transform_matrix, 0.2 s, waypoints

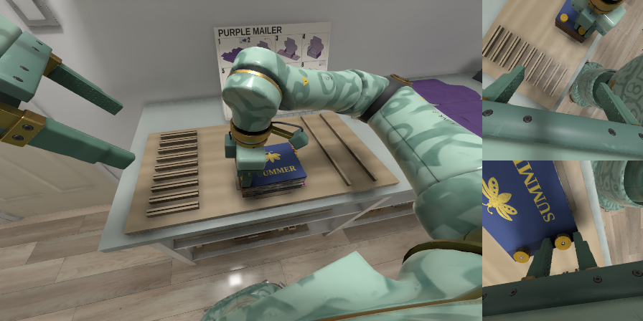R 397 -113 86, 0 4 -100, -95 32 1, 32. L 415 68 266, 8 -46 -88, -99 -17 0, 110. Base. Head -21 51. Camera 203 -27 403, 58 -22 -78, -36 -93 0
right matrix: -0.323 -0.946 0.004 0.397 -0.945 0.323 0.040 -0.113 -0.039 0.009 -0.999 0.086; gripper: 0.032
left matrix: 0.150 -0.985 0.081 0.415 -0.871 -0.171 -0.460 0.068 0.467 -0.001 -0.884 0.266; gripper: 0.110
base: 0.000 0.000 0.000
head: -0.366 0.894

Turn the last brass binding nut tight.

right matrix: -0.184 -0.983 0.000 0.396 -0.982 0.184 0.035 -0.114 -0.034 0.006 -0.999 0.086
left matrix: 0.150 -0.985 0.081 0.415 -0.871 -0.171 -0.460 0.068 0.467 -0.002 -0.884 0.266
